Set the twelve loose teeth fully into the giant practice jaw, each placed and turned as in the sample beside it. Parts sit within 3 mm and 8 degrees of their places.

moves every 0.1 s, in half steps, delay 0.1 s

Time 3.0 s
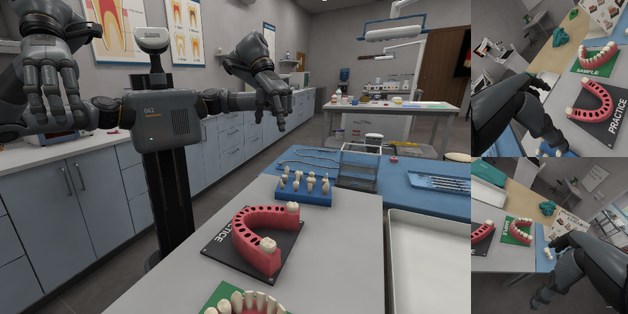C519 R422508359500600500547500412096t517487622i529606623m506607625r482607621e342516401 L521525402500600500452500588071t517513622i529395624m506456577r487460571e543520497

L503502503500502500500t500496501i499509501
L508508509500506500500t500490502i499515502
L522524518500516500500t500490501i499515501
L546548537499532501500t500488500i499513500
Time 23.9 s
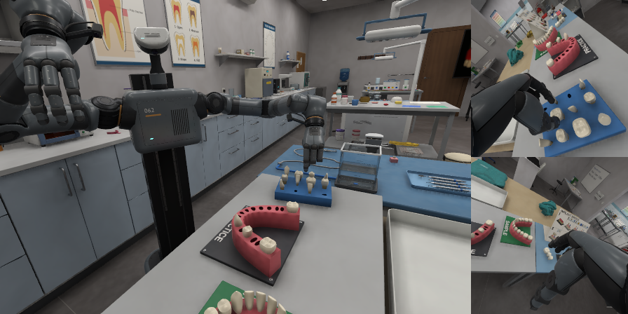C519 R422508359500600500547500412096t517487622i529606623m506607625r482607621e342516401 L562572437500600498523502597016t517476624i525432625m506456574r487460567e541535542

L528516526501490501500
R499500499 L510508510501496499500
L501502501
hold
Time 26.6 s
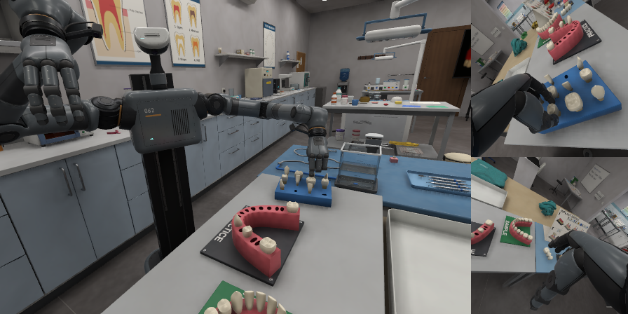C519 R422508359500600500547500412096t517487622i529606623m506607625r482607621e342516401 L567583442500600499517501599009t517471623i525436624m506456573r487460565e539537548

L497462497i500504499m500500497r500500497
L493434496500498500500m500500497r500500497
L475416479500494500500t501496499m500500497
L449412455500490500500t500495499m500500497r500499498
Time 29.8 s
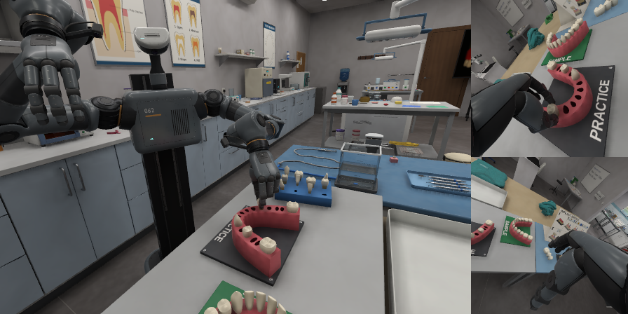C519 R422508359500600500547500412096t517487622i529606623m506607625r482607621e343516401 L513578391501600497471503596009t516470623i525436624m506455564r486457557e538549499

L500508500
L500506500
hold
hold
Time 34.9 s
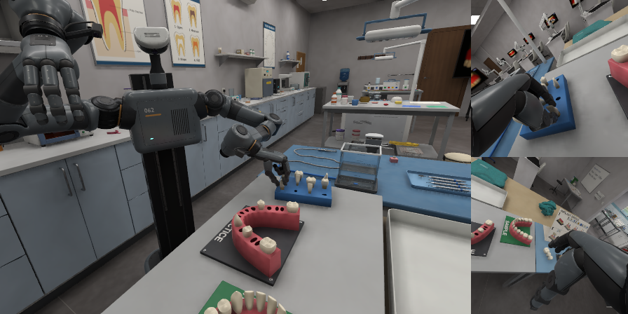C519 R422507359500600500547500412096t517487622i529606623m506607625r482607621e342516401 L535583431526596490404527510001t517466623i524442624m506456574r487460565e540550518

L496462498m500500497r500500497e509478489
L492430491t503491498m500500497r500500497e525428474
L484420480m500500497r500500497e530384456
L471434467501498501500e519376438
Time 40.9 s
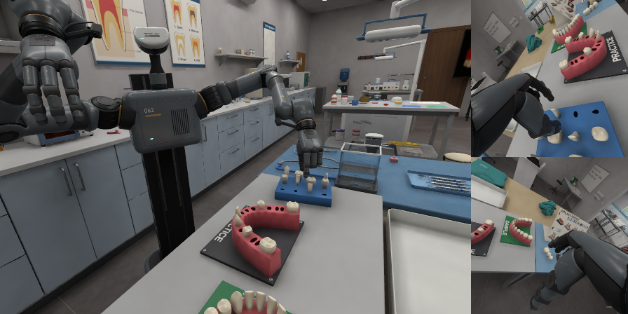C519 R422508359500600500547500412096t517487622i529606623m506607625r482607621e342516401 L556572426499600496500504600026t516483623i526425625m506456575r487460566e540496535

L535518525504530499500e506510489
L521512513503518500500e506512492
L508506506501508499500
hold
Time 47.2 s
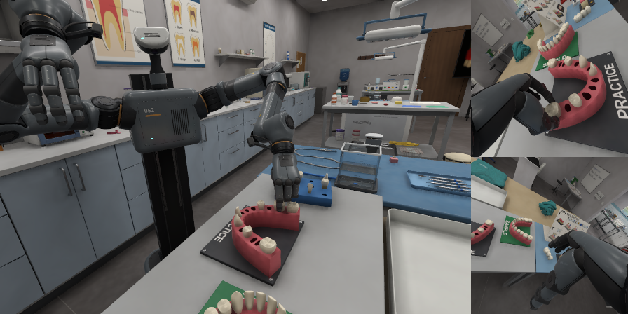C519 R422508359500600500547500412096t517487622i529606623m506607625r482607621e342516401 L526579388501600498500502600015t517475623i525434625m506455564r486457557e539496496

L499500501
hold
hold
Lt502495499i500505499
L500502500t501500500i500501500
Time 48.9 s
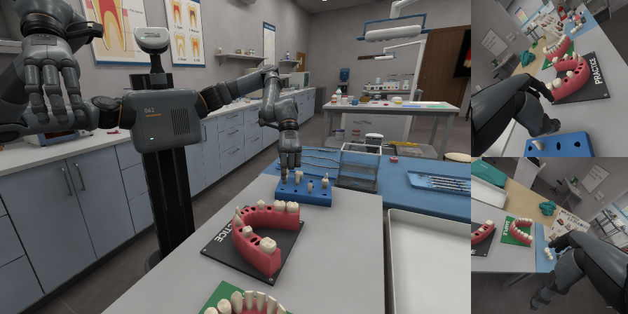C519 R422507359500600500547500412096t517487622i529606623m506607625r482607621e343516401 L537569421497599487507513599022t516480623i526427625m506456574r487459565e539496536

L539510617491508505500e450538610
L535516604493508504500e451540591
L522514570496506504500
L513510537
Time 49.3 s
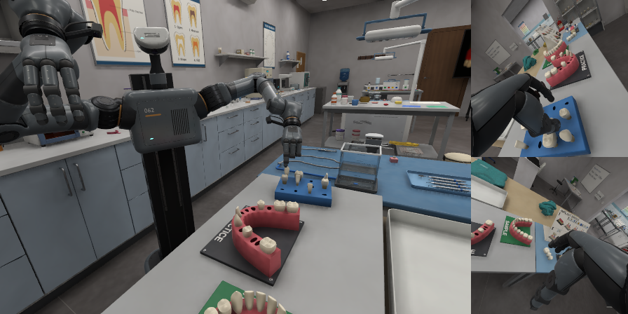C519 R422507359500600500547500412096t517487622i529606623m506607625r482607621e342516401 L544571446493598480513521597022t516480623i526427625m506456575r487460567e529504561

L505506514501502501500
R499502499
L500500500
hold
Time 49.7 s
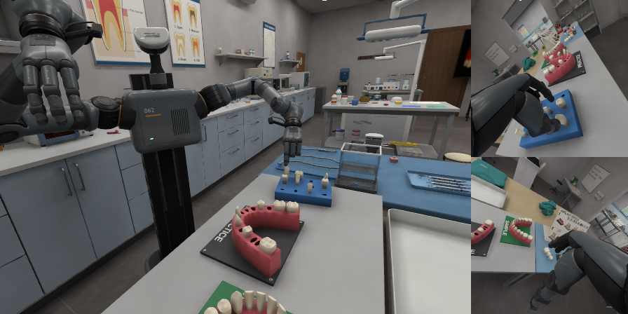C519 R422508358500600500547500412096t517487622i529606623m506607625r482607621e342516401 L546572451491597479514522597022t516480623i526427625m506456575r487460567e526506564

hold
hold
L501506499500502500500t501499500i500501500
L501514501500504500500t501495499i500505499m500500499r500500499
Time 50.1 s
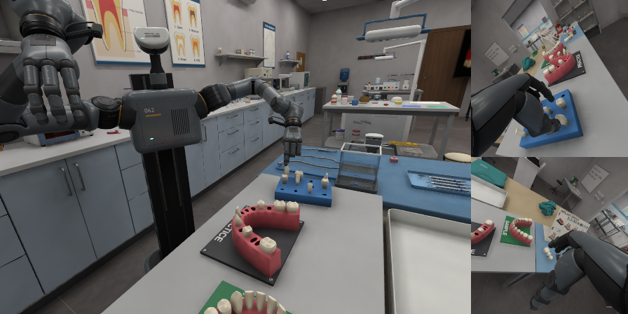C519 R422508359500600500547500412096t517487622i529606623m506607625r482607621e342516401 L546572451491597479514522597022t516480623i526427625m506456575r487460567e526506564

L501522501t501498500i500502500m500499500r500500501
L500526500500502500500t500498500i500502500m500499500r500500501
L500524500t500495499i500505499m500500498r500500499
L500522500t500501500i500501500m500501500r500500499
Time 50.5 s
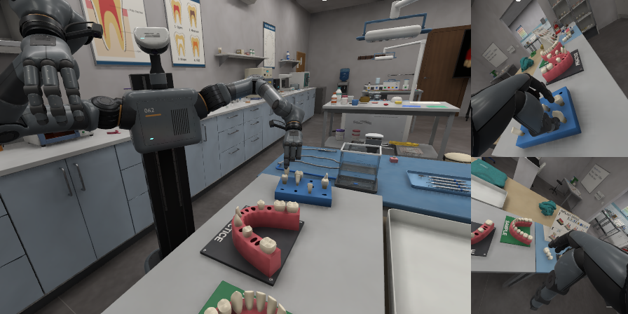C519 R422508359500600500547500412096t517487622i529606623m506607625r482607621e342516401 L546577451491597480516522596019t517477623i526430625m506456575r487460567e528505562

L500518500t500497500i500503500m500501500r500500499
L500512500t500502501i500498501m500500501r500500501e503490494
L500506500
hold
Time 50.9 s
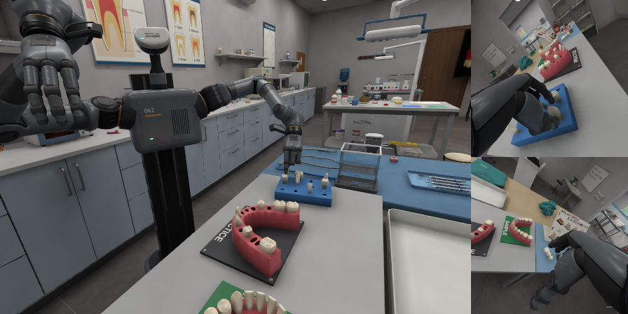C519 R422508359500600500547500412096t517487622i529606623m506607625r482607621e342516401 L546580451491597479516522596014t517475623i525433625m506457574r487460566e529504560

Li500499500
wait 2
Lt500495500i500505500
hold
Lt500495500i500505500
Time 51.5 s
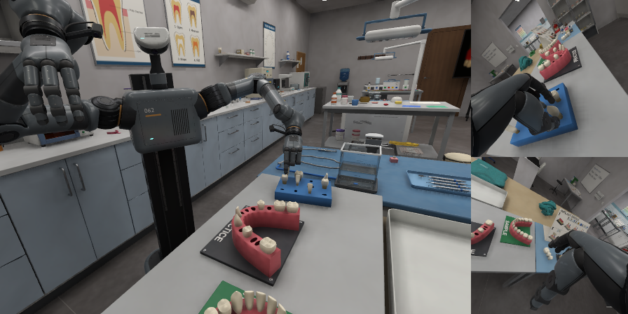C519 R422508359500600500547500412096t517487622i529606623m506607625r482607621e342516401 L546581451491597480516522596014t517475624i525433625m506456575r487460567e529504560

Lt500496500i500505500
Lt500496500i500505500
Lt500496500i500505500
Lt499500500i500501500
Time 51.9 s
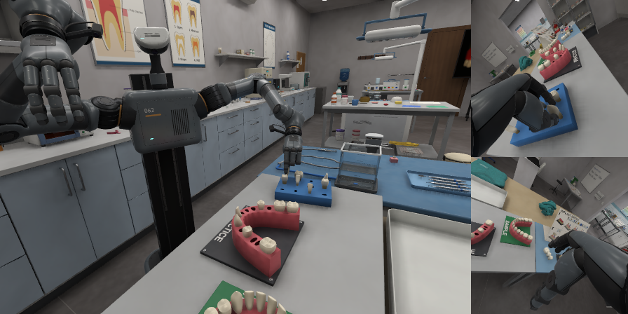C519 R422508359500600500547500412096t517487622i529606623m506607625r482607621e342516401 L546581451491597480516522596006t517470624i525439625m506456575r487460567e529504560

L500502500t500497499i499505498r500500499
Lt501492498i499508497m500500497r500500497
Lt501489497i499510496
L500496500t502490497m500500497r500500497
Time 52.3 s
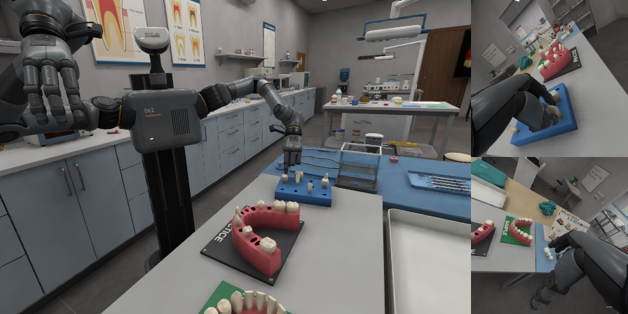C519 R422508359500600500547500412096t517487622i529606623m506607625r482607621e342516401 L546581451491597480516522596005t516469623i525440625m506456573r487460565e529504560

L500488500t502490497i499510497m500500497r500500497
L497466497m500500497r500500497
L495436494500498500500m500500497r500500497
L484416477500492500500
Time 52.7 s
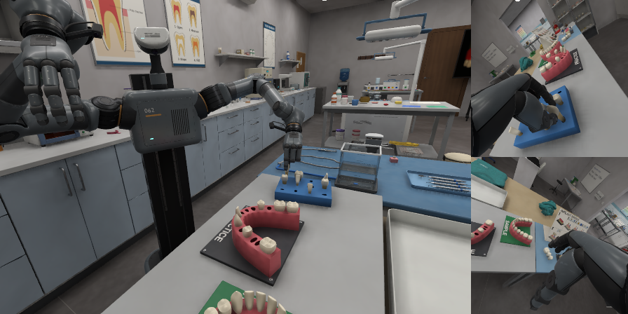C519 R422508359500600500547500412096t517487622i529606623m506607625r482607621e342516401 L546576451491597480516522596004t516468623i525441625m506456569r487460561e528504561

L463412449500484500500t503490498m500500497r500500497
L451430428501478499500
L446462419501476499500
L442482415500474500500m500500497r500499499
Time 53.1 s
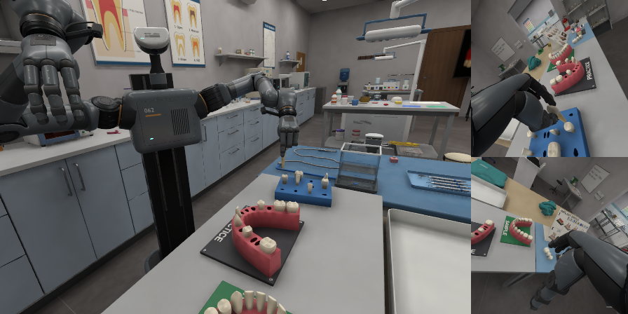C519 R422507359500600500547500412096t517487622i529606623m506607625r482607621e342516401 L538559439495598480504520598004t516468623i525441625m506456566r487460558e528501560

L440492413499474501500
L438498410499472501500
L436502406500470500500m500499499r500499499
L430502393500466500500e535490357
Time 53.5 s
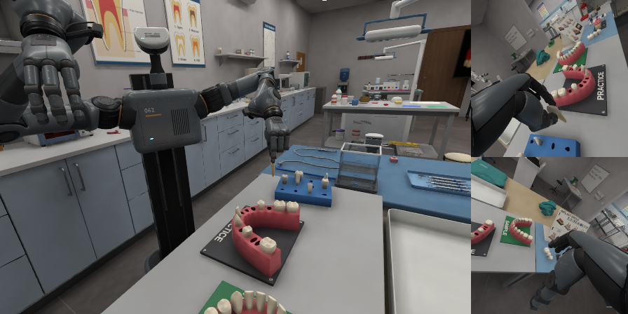C519 R422507359500600500547500412096t517487622i529606623m506607625r482607621e342516401 L525558419499598480484520597004t516468624i525441625m506456563r487459557e537498543

L427508390500466500500e519490339
L431518395500468500500e502498339
L444524415500472500500e490506364
L466520447499482499500
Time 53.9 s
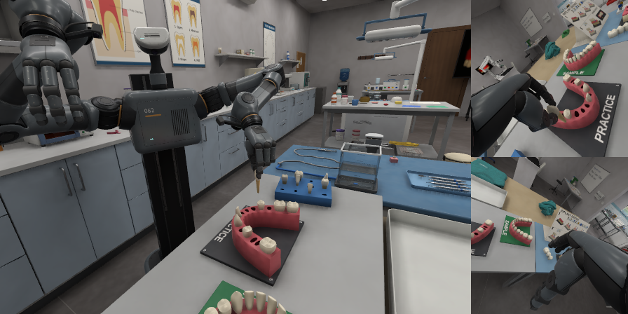C519 R422508358500600500547500412096t517487622i529606623m506607625r482607621e342516401 L511560396503598480462520590004t516468624i525441625m506455563r487458557e542496511

L485512476499490499500t504490497r500499500
R503498503 L497506494
R503498503
hold
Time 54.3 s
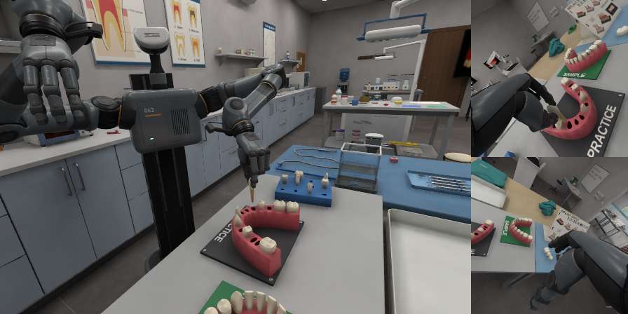C519 R422508359500600500547500412096t517487622i529606623m506607625r482607621e342516401 L507562391505598480456520587004t517469623i525441625m506455563r486457557e541498498

hold
R497500500
hold
hold
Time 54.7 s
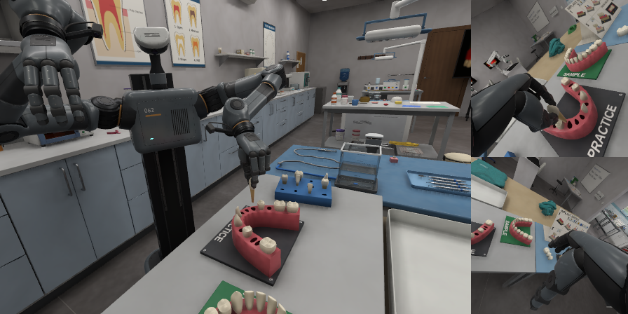C519 R422508359500600500547500412096t517487622i529606623m506607625r482607621e342516401 L508562391505598480456520587005t517469623i525441625m506455563r486457557e541498498

hold
L501500501500494500500
L501502501500486500500
L499506501499486501500
L499512501499488501500
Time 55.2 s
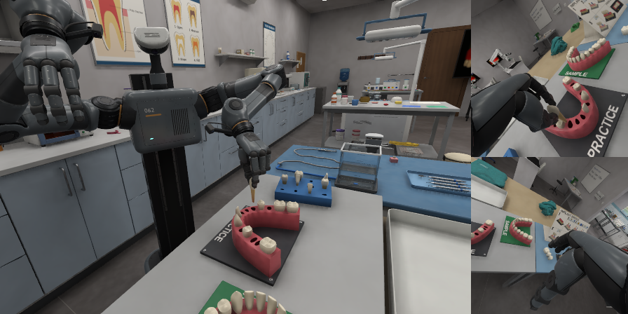C519 R422508359500600500547500412096t517487622i529606623m506607625r482607621e342516401 L508563391506598480452520585005t517469623i525441625m506455563r486457557e540498497

L500520500
L500528500
L500530500
L500532500
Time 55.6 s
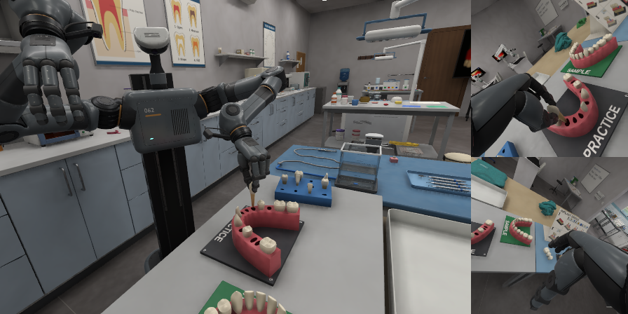C519 R422508359500600500547500412096t517487622i529606623m506607625r482607621e342516401 L508567391507598480447521582005t517469623i525441625m506455563r486457557e540500495

L500532500e499510490
L500530500
L500524500
L500522503500498500500
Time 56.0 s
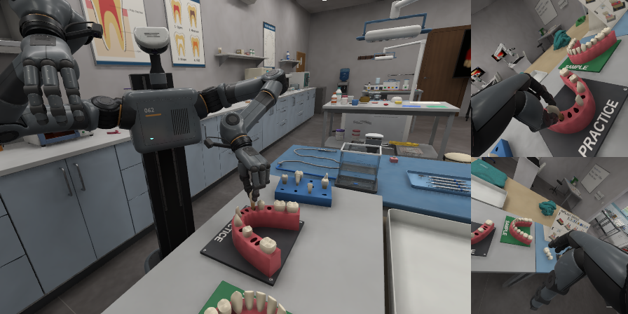C519 R422508359500600500547500412096t517487622i529606623m506607625r482607621e342516401 L508573391507598480447521582005t517469623i525441625m506455563r486457557e541503493

L500516500
L500514500
L500512500
L500508500
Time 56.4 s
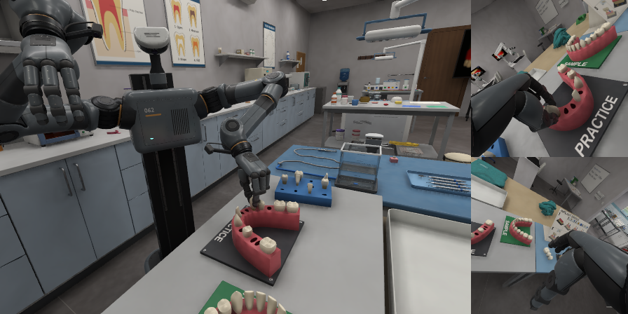C519 R422508359500600500547500412096t517487622i529606623m506607625r482607621e342516401 L508578391507598480446521582005t517469623i525441625m506455563r486457557e541505492

hold
hold
hold
L500500500t502495499i500505499
L500502500t499500500i500501500
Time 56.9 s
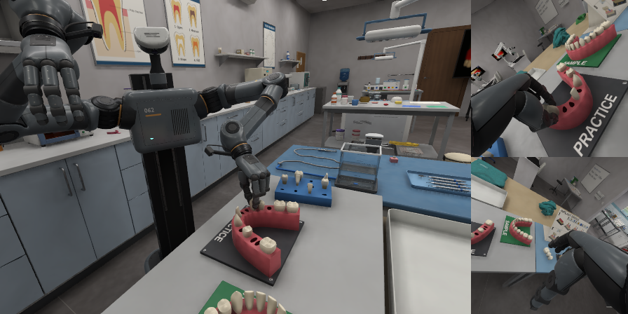C519 R422508359500600500547500412096t517487622i529606623m506607625r482607621e342516401 L508579391507598480447521582005t517469623i525441625m506455563r486457557e541506492

Lt500501500i500499500
L501498501t500502500i500499500
L506490503i500498500
L514478509501496499500t500503500i500497500
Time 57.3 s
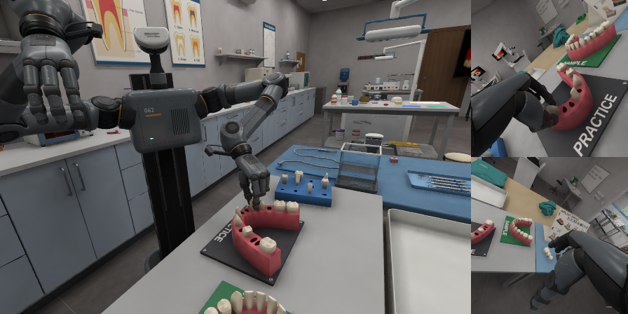C519 R422508359500600500547500412096t517487622i529606623m506607625r482607621e342516401 L508579391507598480446521582007t516470624i525439625m506455563r486457557e541506492

L542462524503484500500t500508500i501491500m500501504r500501504
L574452540506472503500i501491500m500502507r500501505e506468550
L600466554507462504500m500501508r500501505e507472560
L617482563510458505500m500500506r500501505e507482562
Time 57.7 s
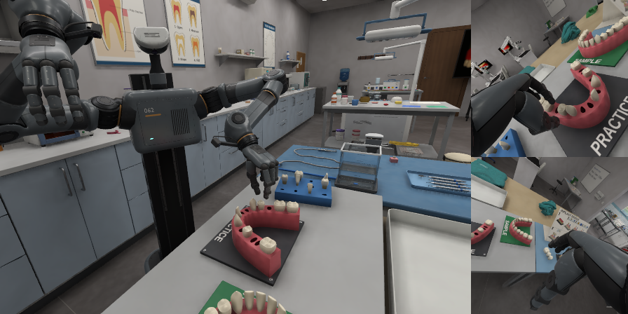C519 R422508359500600500547500412096t517487622i529606623m506607625r482607621e342516401 L517571396508598483437519576017t516477624i525431625m506456567r487458560e542502499

L625494563510456505500m500499505r500501504e505490558
L625498563508454506500r500501504e504494554
L625502566508454506500e501496548
L623506566507454507500m500500501
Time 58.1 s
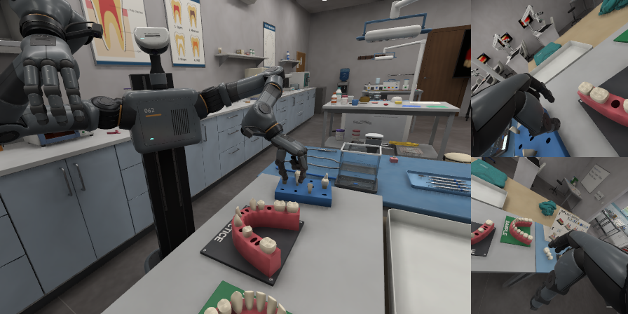C519 R422508359500600500547500412096t517487622i529606623m506607625r482607621e342516401 L543569411508599491415511552020t516479624i526429625m506456574r487459565e543499513

L614516560507458507500
L603526554505462506500
L570524536503474503500
L538516519501486501500
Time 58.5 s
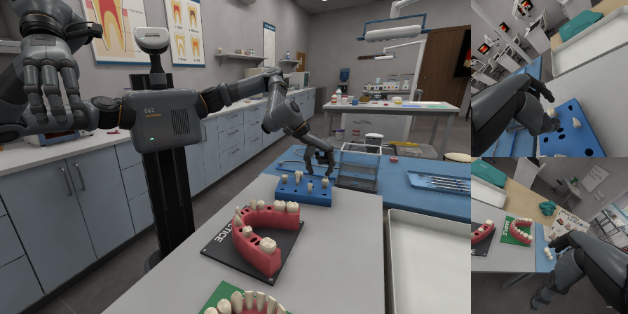C519 R422507359500600500547500412096t517487622i529606623m506607625r482607621e342516401 L568572425504600498403504522020t516479624i526429625m506456575r487459567e543500520

L515506508
hold
hold
hold
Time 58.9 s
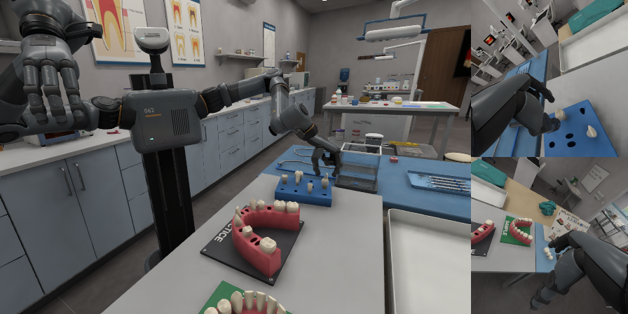C519 R422508359500600500547500412096t517487622i529606623m506607625r482607621e342516401 L573575428503600499401503516020t516479624i526429625m506456575r487459567e544501521

hold
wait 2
L499498499
hold
hold
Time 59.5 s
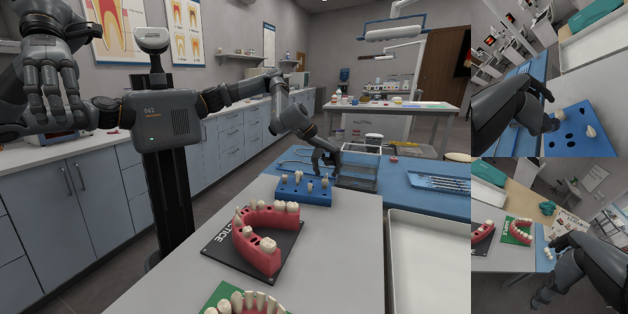C519 R422508359500600500547500412096t517487622i529606623m506607625r482607621e342516401 L573575428503600499401503517020t516479624i526429625m506456575r487459567e544501521

hold
L499506501500498500500
L499512501
L500520500
L500522500
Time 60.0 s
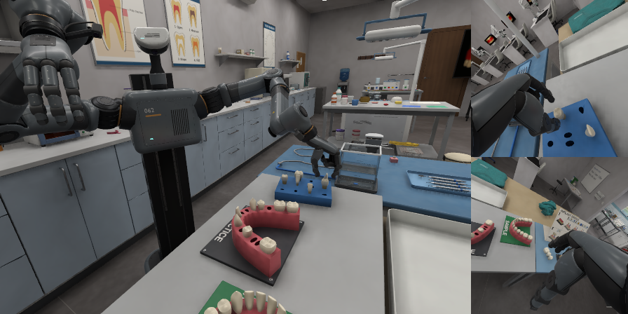C519 R422508359500600500547500412096t517487622i529606623m506607625r482607621e342516401 L573576428503600499401503516020t516479624i526429625m506456575r487459567e544501520

L500522500e500500492
L500520500
L500514500
L500510500
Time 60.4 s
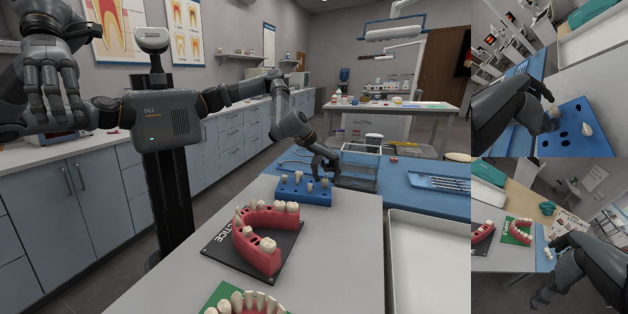C519 R422508359500600500547500412096t517487622i529606623m506607625r482607621e342516401 L573581428503600499401503516020t516479624i526429625m506456575r487459567e544502518

L500506500
hold
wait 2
Lt500495500i499507500
hold
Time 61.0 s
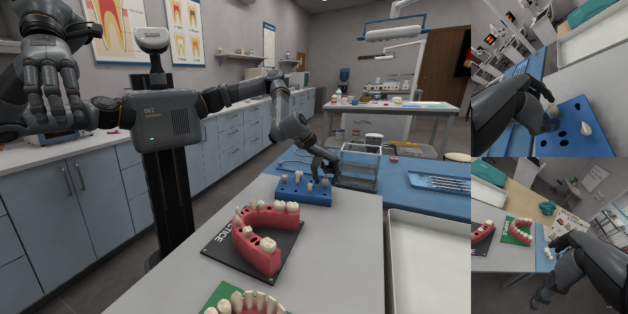C519 R422508359500600500547500412096t517487622i529606623m506607625r482607621e342516401 L573582428503600499401503516020t516479624i526429625m506456575r487459567e544502518

Lt500495500i499507500
Lt500495500i499507499
Li499507499
Lt501499499i500503499
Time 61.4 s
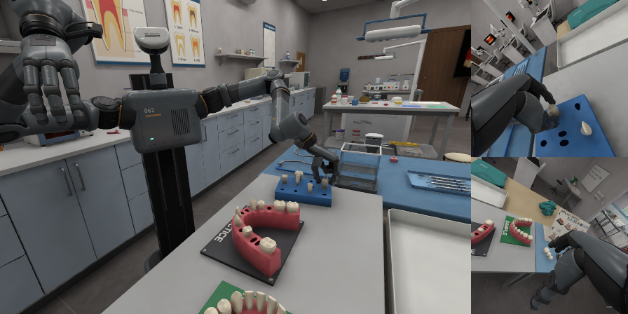C519 R422508359500600500547500412096t517487622i529606623m506607625r482607621e342516401 L573582428503600499401503516011t516474624i525437625m506456575r487459567e544502518

Lt501495498i499506498m500500499r500500499
Lt501490498i499509497m500500497r500500497
L500496500t501489498i499510497
L500488500i499510497m500500497r500500497
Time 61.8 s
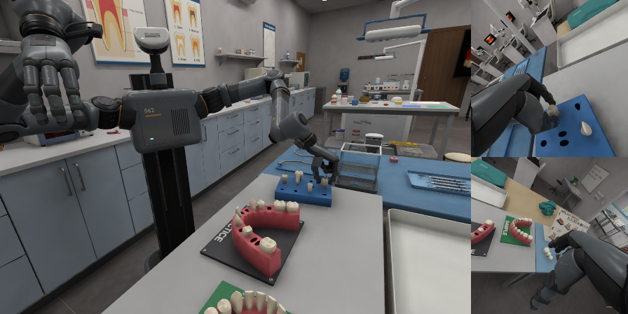C519 R422508359500600500547500412096t517487622i529606623m506607625r482607621e342516401 L573582428503600499401503516010t516473623i525439625m506456574r487459565e544502518

L497468500t502489498i499511497m500500497r500500497
L496442498500502500500m500500497r500500497
L481422488500514500500m500500497r500500497
L456412470501530501500
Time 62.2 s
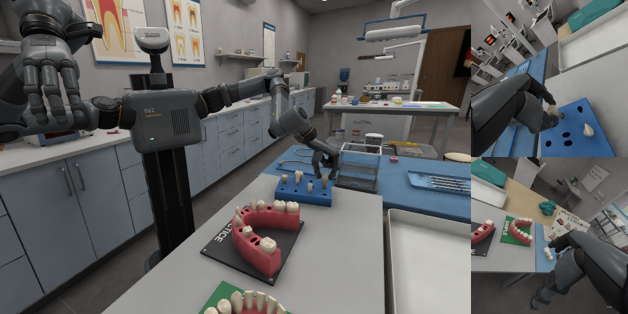C519 R422508359500600500547500412096t517487622i529606623m506607625r482607621e342516401 L573575427503600499401503516009t516473624i525439625m506456570r487459562e543500520

L431426453503548500500m500500497r500499497
L408452438501564499500e495482491
L396476430500572500500m500500497r500499498e496486481
L393490428500576500500e499494470
